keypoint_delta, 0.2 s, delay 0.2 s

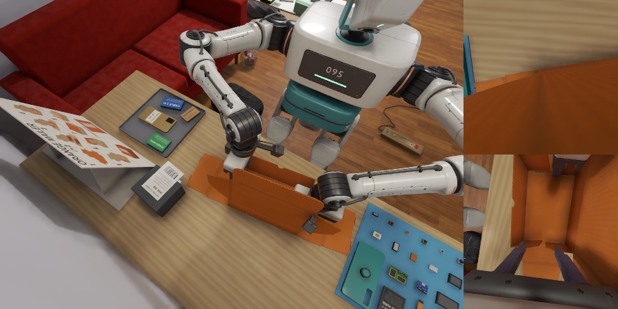R 29 642 281, 1 100 1, -45 1 -89, 75. L 222 720 166, 0 100 0, -91 0 42, 2. Base. Camera 735, 0 88 48, 100 0 0

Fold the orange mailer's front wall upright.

R500507500486501475509498521 L502514500506500499497500502 B500500500
